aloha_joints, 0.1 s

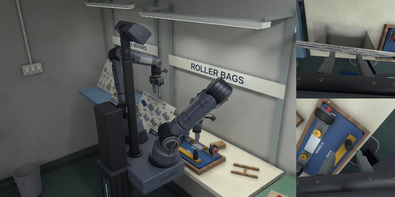R joints 29 29 57 131 -53 57 115, 311 -138 177, 1 0 -100, -76 -65 0, 47. L joints 19 7 8 101 -22 70 -4, 392 350 297, 0 0 -100, 0 -100 0, 47. Torso joints 589. Base. Camera -690 -1155 1030, 51 77 -38, 82 -57 -6
[0.336, 0.126, 0.142, 1.756, -0.385, 1.218, -0.070, 0.43, 0.498, 0.498, 0.988, 2.292, -0.920, 0.991, 2.015, 0.43, 0.589, 0.000, 0.000, 0.000]

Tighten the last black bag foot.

[0.336, 0.127, 0.142, 1.755, -0.386, 1.219, -0.070, 0.43, 0.505, 0.536, 1.002, 2.198, -0.910, 1.060, 1.864, 0.43, 0.588, 0.000, 0.000, 0.000]
